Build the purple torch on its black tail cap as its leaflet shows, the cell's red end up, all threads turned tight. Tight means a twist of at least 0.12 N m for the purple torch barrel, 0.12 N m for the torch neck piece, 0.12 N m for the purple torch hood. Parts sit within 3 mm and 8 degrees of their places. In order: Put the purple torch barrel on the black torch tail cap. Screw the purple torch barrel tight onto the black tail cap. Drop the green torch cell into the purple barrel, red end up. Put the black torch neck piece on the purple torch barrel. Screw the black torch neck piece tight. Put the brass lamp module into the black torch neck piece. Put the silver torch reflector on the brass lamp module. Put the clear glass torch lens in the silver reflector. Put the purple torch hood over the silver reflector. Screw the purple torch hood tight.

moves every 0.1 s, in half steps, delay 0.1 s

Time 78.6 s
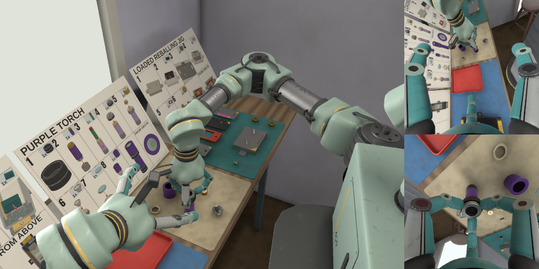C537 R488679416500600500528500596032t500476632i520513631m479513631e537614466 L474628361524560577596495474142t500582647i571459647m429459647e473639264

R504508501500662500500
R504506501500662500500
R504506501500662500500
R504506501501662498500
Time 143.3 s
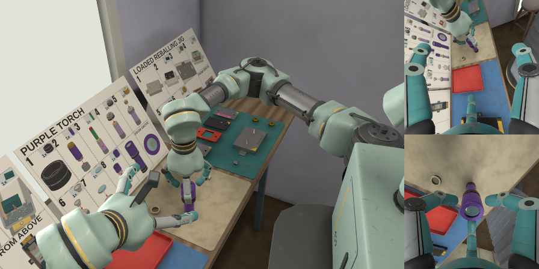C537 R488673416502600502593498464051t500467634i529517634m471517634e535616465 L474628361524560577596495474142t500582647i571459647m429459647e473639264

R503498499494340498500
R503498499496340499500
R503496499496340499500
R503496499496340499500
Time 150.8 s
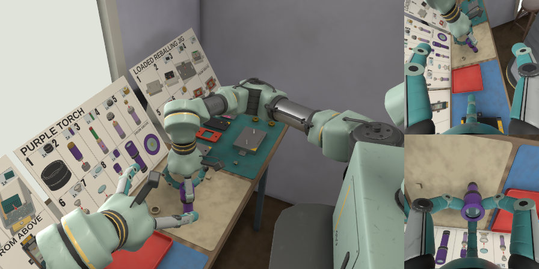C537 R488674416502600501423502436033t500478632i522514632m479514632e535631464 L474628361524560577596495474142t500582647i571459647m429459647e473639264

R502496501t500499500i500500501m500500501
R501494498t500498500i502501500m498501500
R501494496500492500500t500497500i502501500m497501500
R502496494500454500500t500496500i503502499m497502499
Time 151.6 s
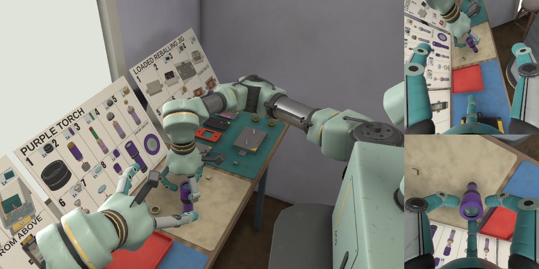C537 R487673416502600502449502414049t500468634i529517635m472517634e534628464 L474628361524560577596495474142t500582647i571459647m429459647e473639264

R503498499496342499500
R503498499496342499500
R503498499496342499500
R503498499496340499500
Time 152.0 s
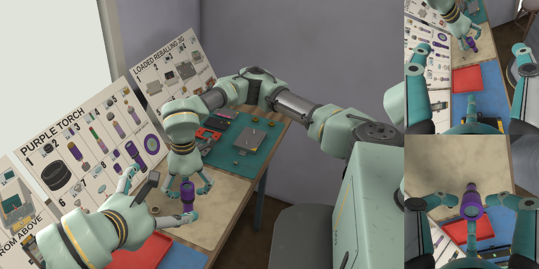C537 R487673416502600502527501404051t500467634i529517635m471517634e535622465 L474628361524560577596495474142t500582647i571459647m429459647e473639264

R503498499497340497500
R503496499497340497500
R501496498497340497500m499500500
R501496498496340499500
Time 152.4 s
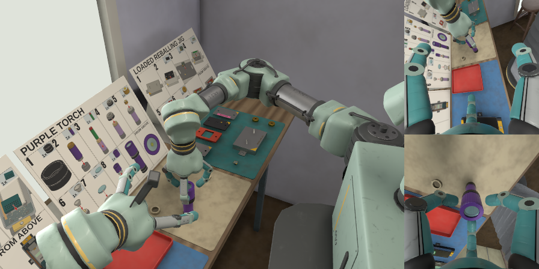C537 R488673416502600502594498465051t500467634i529517635m471517634e535614465 L474628361524560577596495474142t500582647i571459647m429459647e473639264

R501498498494340498500
R502498501494342498500
R502498501497342497500
R502498501496342499500
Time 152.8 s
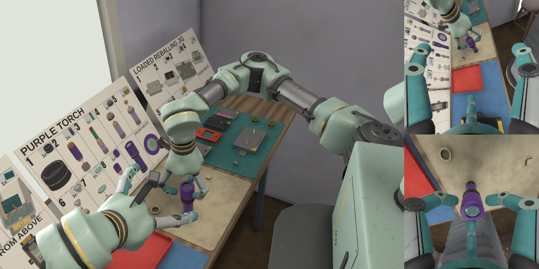C537 R487673416502600501593497536051t500467634i529517635m471517634e535611465 L474628361524560577596495474142t500582647i571459647m429459647e473639264

R503496499496340499500
R503496499496340499500
R503496499496340499500
R503498499497340497500
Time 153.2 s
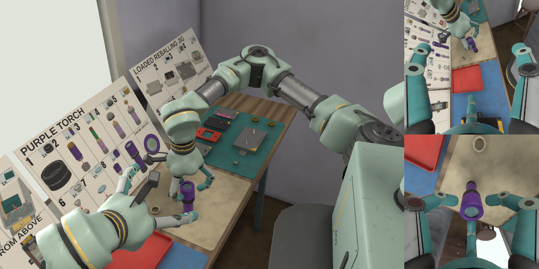C537 R487673416502600501537498593051t500467634i529517635m471517634e536606465 L474628361524560577596495474142t500582647i571459647m429459647e473639264

R503498499497340497500
R503498499497340497500
R503496499496340499500
R503496499494340498500
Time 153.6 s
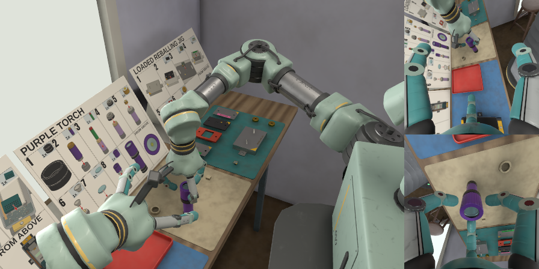C537 R487673416502600502456499590051t500467634i529517635m471517634e536602464 L474628361524560577596495474142t500582647i571459647m429459647e473639264

R503496499496340499500
R503498499497342497500
R500498500497348497500
R501498498497386497500
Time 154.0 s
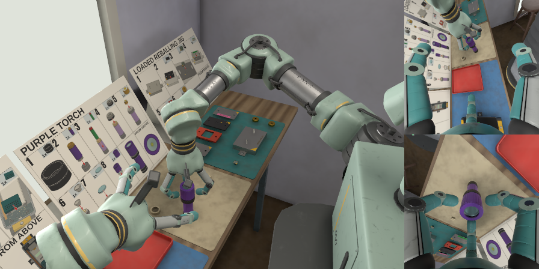C537 R488673416502600502404501528051t500467634i529517635m471517634e536599463 L474628361524560577596495474142t500582647i571459647m429459647e473639264

R500498500498432499500
hold
hold
hold
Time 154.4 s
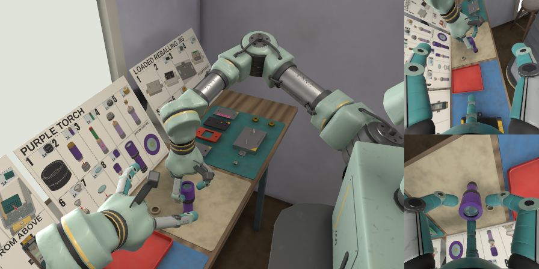C537 R487673416502600501402502480051t500467634i529517635m471517634e536597462 L474628361524560577596495474142t500582647i571459647m429459647e473639264

hold
Rt500504498i496498498m504498498
Rt500511498i490494498m510494498
Rt500504498i493496497m507496497
Rt500499500i500500499m503499499
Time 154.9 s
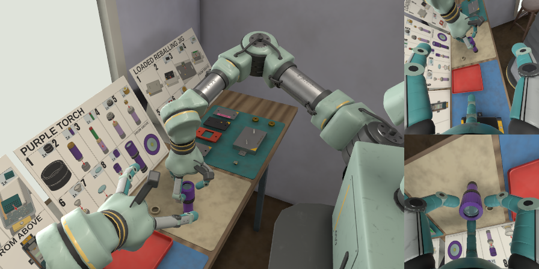C537 R487673416502600501402502479043t500471633i526515633m474515633e536597462 L474628361524560577596495474142t500582647i571459647m429459647e473639264

Rt500505500i497498499m502499499
R503496499t500512497i490494495m510495495
Rt500518492i481489489m518490489
Rt500521487i476485481m524486481
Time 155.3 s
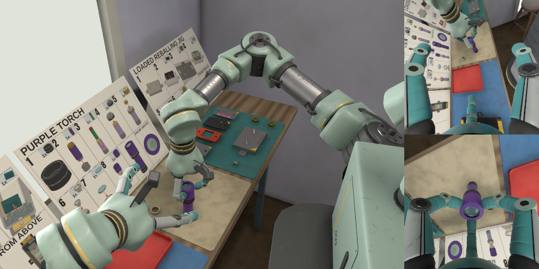C537 R487673416502600501402502479034t500476633i522513632m478513632e536597462 L474628361524560577596495474142t500582647i571459647m429459647e473639264

Rt500519488i477486482m522486483
Rt500518489i478487484m521487484
Rt500517489i480487485m519488486
Rt500516490i481488487m519489487
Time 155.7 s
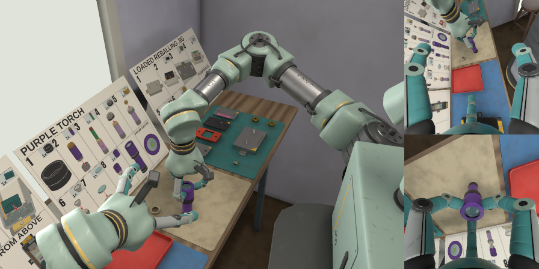C537 R487673416502600501402502479033t500477633i522513632m479513632e536597462 L474628361524560577596495474142t500582647i571459647m429459647e473639264

Rm518489488
Rt500515491i482489488m517490489
hold
R503498499t500514492i483490490m516490490
R503504499i484490490
R502512501500506500500
R502512501502546501500t500513492m516491490
R502512501502590501500
R502512501504630501500
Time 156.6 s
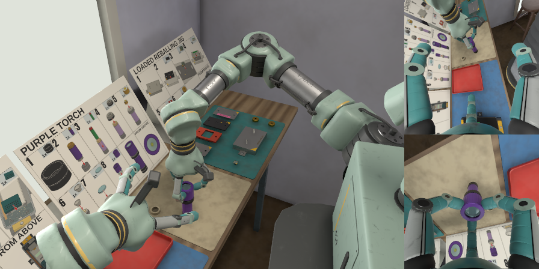C537 R487673416502600501402502483033t500477632i522514632m479513632e536598463 L474628361524560577596495474142t500582647i571459647m429459647e473639264

R502510501504650501500
R503510499504658501500t500514492i482489488m517489489
R503510499504660501500
R502510501504662501500
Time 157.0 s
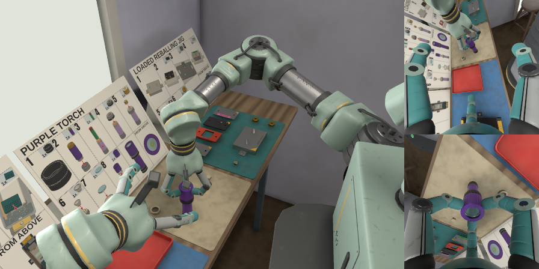C537 R487674415502600501413501550033t500477632i522514632m479513632e535601463 L474628361524560577596495474142t500582647i571459647m429459647e473639264

R502510501504662501500t500515492i481489488m518489488
R504510501504662501500
R504510501504662501500
R504510501506662502500i480488487m519489487
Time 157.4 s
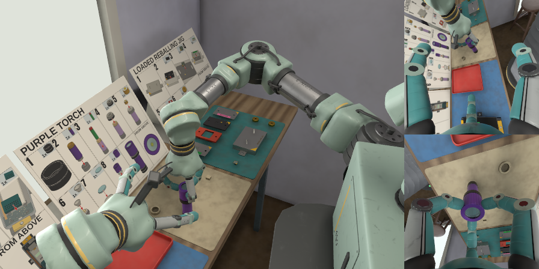C537 R487674415502600501478499598033t500477632i522514632m479513632e535604464 L474628361524560577596495474142t500582647i571459647m429459647e473639264

R502510501506662502500
R503510503506662500500
R503510503504662501500
R503508503504662501500
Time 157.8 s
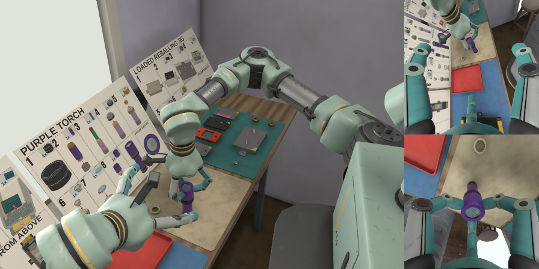C537 R487674415502600501557498582033t500477632i522514632m479513632e535608465 L474628361524560577596495474142t500582647i571459647m429459647e473639264

R504508501504662501500
R504508501504660499500
R504508501504660499500e492544497
R504508501504660499500e492548497
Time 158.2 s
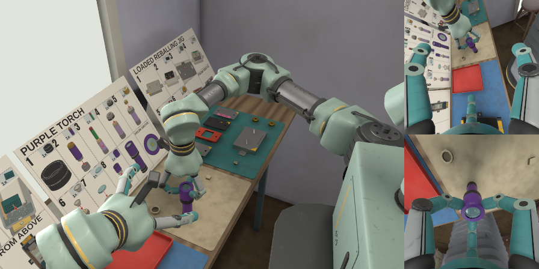C537 R487674415501600501599499513033t500477632i522514632m479513632e535613465 L474628361524560577596495474142t500582647i571459647m429459647e473639264

R504508501504662499500e492548497
R506508502504662499500
R506508502504662499500
R506508502504662501500
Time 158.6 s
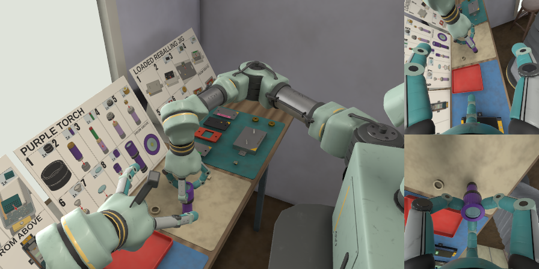C537 R486674416501600501577500436033t500477632i522514632m479513631e535619465 L474628361524560577596495474142t500582647i571459647m429459647e473639264

R504508501504662501500i480490487m518489489
R504508499502662501500
R504508499502660501500
R504508499502660501500
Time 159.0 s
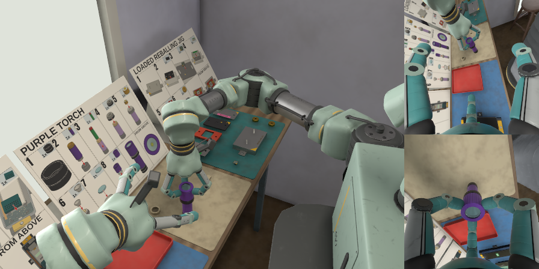C537 R487674416501600502504502400033t500477632i522514632m479514631e535624465 L474628361524560577596495474142t500582647i571459647m429459647e473639264

R504508499504654499500
R504508499503616499500t500514492i481490488m517490489
hold
hold
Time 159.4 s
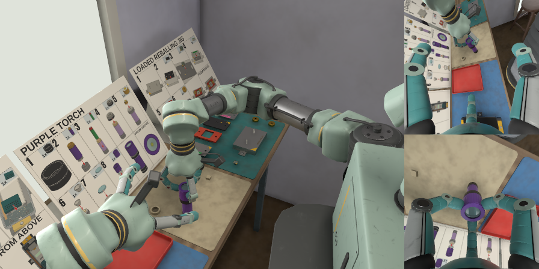C537 R487674416502600502432502427033t500477632i522514632m479513631e534630464 L474628361524560577596495474142t500582647i571459647m429459647e473639264

hold
R503508499500504500500
hold
hold
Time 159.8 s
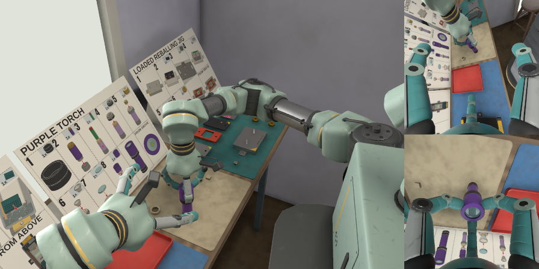C537 R487674416502600501423502436033t500477632i522514632m479513631e534631464 L474628361524560577596495474142t500582647i571459647m429459647e473639264

hold
R503502499t500511495i485493492m513492493
R503496499t500504498i494497498m505497498
R501496498t500499500i501500500m500500501
R501494496501494498500t500498500i502500500m499501500
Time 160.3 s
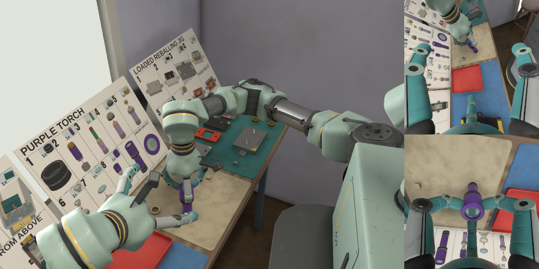C537 R487674416502600501423502436033t500477632i522514632m479513632e534631464 L474629361524560577596495474142t500582647i571459647m429459647e473639264

R501496496500456500500t500497500i503501500m498502500
R501496496498414499500t500496500i503502500m497502500
R501496498496376499500t500492502i506503503m493504503
R503496499497358497500i504502502m494502502
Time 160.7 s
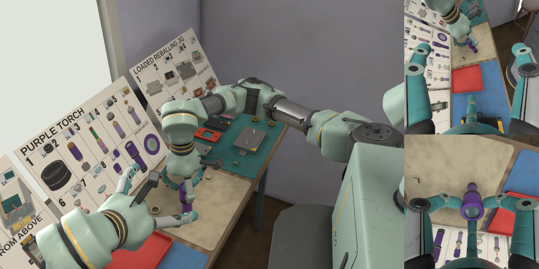C537 R487674415502600502440502420041t500472633i525516632m476515632e534628464 L474628361524560577596495474142t500582647i571459647m429459647e473639264

R502496501497350497500
R502498501496348499500i501500500
R502498501496348499500
R503498499496348499500
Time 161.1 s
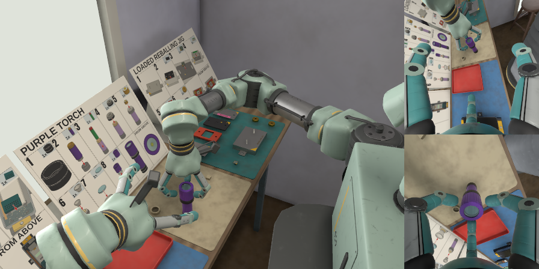C537 R487673416502600502503502400051t500467634i529517634m471517634e534623465 L474628361524560577596495474142t500582647i571459647m429459647e473639264

R503498499496348499500
R503498499497348497500
R503496499497348497500
R503496499496348499500
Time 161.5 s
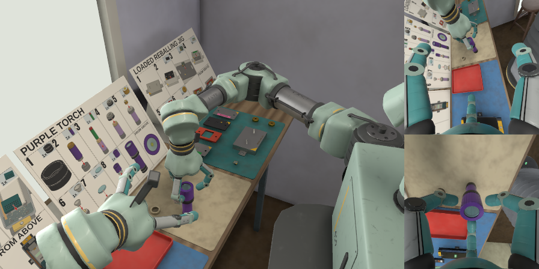C537 R487674416502600502573499432051t500467635i529517634m471517634e535618465 L474628361524560577596495474142t500582647i571459647m429459647e473639264

R503496499496348499500
R503498499496348499500
R503498499496348499500
R501498498497356497500
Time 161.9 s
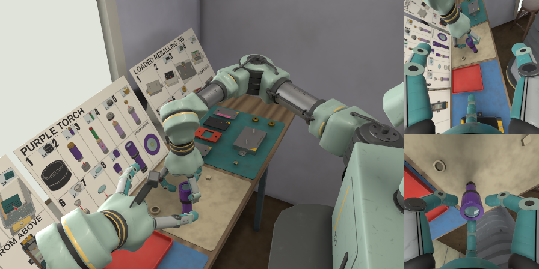C537 R487673416502600502600498504051t500467635i529517634m471517634e535613465 L474628361524560577596495474142t500582647i571459647m429459647e473639264

R501496498496392499500
R501496498498436499500
hold
R502498501500490500500
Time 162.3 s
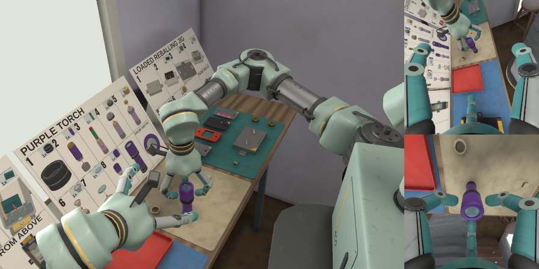C537 R487673415502600501578497562051t500467635i529517634m471517634e535609465 L474628361524560577596495474142t500582647i571459647m429459647e473639264

hold
hold
R503498499
Rt500505498i496497498m504498498
Rt500512498i490494498m511494498
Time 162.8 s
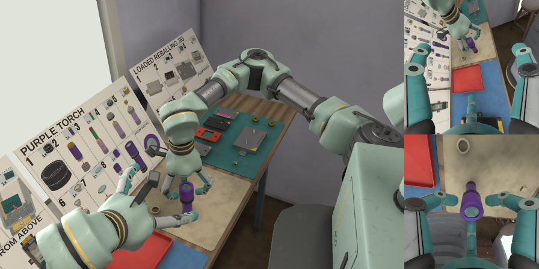C537 R487674416502600501575497566051t500467635i529517634m471517634e535609465 L474628361524560577596495474142t500582647i571459647m429459647e473639264

Ri490494499
Ri495497500m504497500
Rt500506498i496497497m504497498
Rt500513493i486492490m513492491
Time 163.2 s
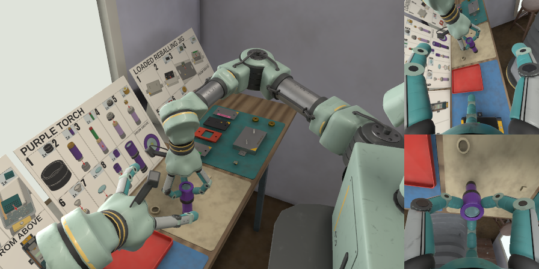C537 R487673416502600501575497566035t500476634i522513634m478513633e535609465 L474628361524560577596495474142t500582647i571459647m429459647e473639264

Rt500519488i478487483m522487483
Rt500520487i476486481m524486480
Rt500520487
hold
hold
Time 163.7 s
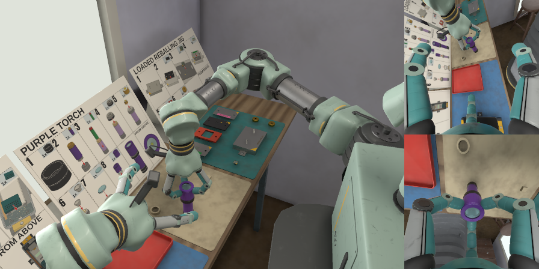C537 R487674416502600501575497566032t500478633i521513632m478513632e535609465 L474629361524560577596495474142t500582647i571459647m429459647e473639264

R506516502
R509532503500508500500
R509536505502542501500
R507534504502580501500
R507532504503614499500
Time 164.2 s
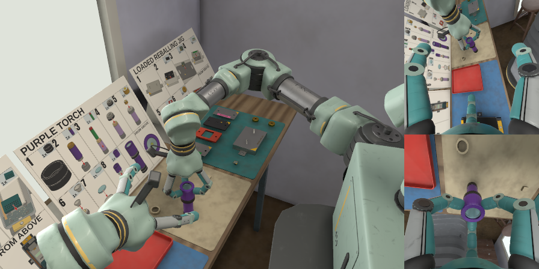C537 R487674416501600501578498563033t500478632i522514631m478514631e536610465 L474628361524560577596495474142t500582647i571459647m429459647e473639264

R504532506503632499500m523485483
R506530506501640498500
R507530504503642499500
R509530505503642499500e497556501
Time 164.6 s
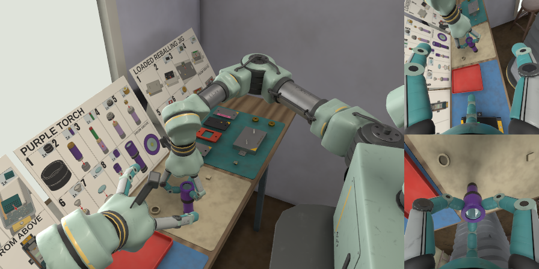C537 R487675416501600502600499507033t500478631i522514631m478514630e536614466 L474628361524559577596495474142t500582647i571459647m429459647e473639264

R509530503503642499500
R509530503503642499500
R509530503503644499500
R509530503503644499500
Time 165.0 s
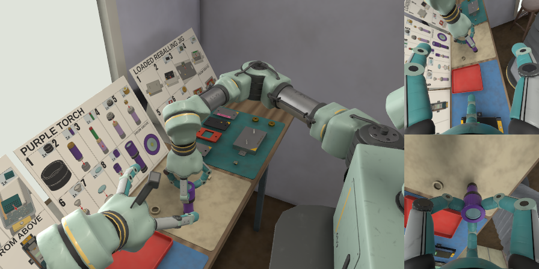C537 R487675416500600502579501438033t500478631i522514630m478514630e536619466 L474628361524560577596495474142t500582647i571459647m429459647e473639264

R508530503503644499500
R508528503503644499500
R508528501503636499500
R506528500501604498500
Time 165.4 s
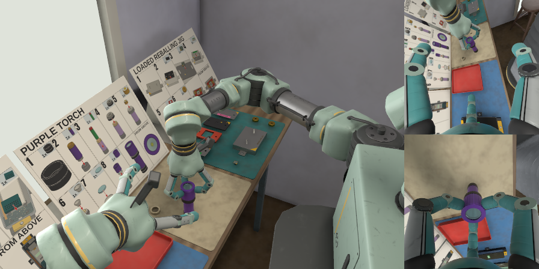C537 R488675417501600502517502401033t500478631i524512630m480515629e536624466 L474628361524560577596495474142t500582647i571459647m429459647e473639264

R506528502
R506528502501530498500
hold
hold
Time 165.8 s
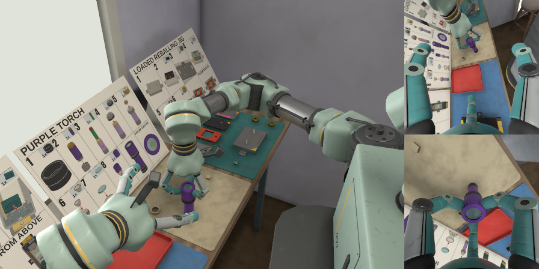C537 R488675417501600501474501404033t500478631i524512630m480516629e536627465 L474628361524560577596495474142t500582647i571459647m429459647e473639264

hold
hold
hold
R504514501t500516491i479489488m518487489
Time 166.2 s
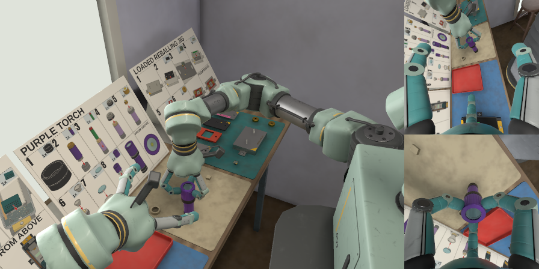C537 R488675417501600501472502404033t500478631i524512630m480515629e536628465 L474628361524560577596495474142t500582647i571459647m429459647e473639264

R502500501t500506497i491495497m508494497
R502496501t500499500i500500501m501500500
R502490501t500498500i501501500m499501500
R503474499t500497500i502502500m497502500
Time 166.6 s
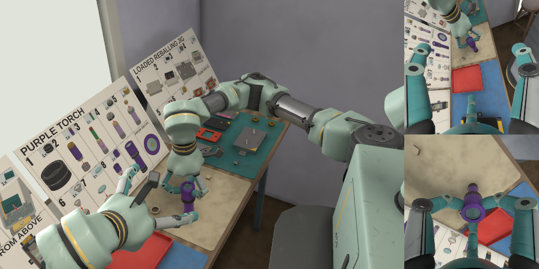C537 R488675417502600501472502404034t500477632i524512631m480515630e535627465 L474629361524560577596495474142t500582647i571459647m429459647e473639264

R505452497501498503500t500496501i503502502m497502502
R508420496502488511500t500492505i510506512m488505513
R517396493507476523500t500485513i515510515m483507516
R533382490514458541500t500478513i512508510m486505511
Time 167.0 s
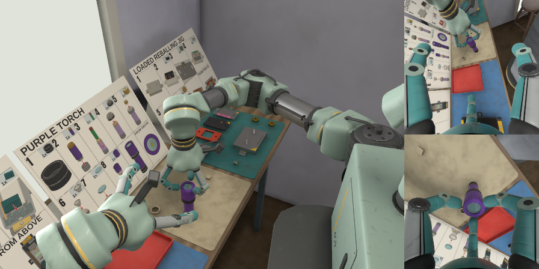C537 R488670417501600502473502404045t500472634i529515635m475518634e535624465 L474628361524560577596495474142t500582647i571459647m429459647e473639264

R556380485522446554500i509506505m489504505
R572392482527440558500
R578410480530444556500
R569434483525456544500
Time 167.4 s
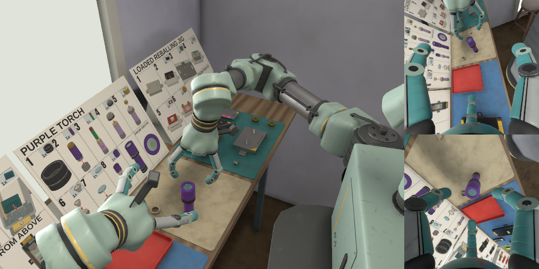C537 R493652415476597508495507400082t500451647i543524646m458524646e541613469 L474628361524560577596495474142t500582647i571459647m429459647e473639264

R553456486521468532500
R533474490
R517488493508490509500
hold
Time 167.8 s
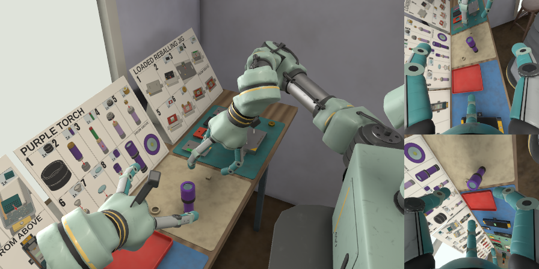C537 R502643413455588512513520403084t500450647i544525647m457525646e547607471 L474628361524560577596495474142t500582647i571459647m429459647e473639264

hold
hold
hold
hold
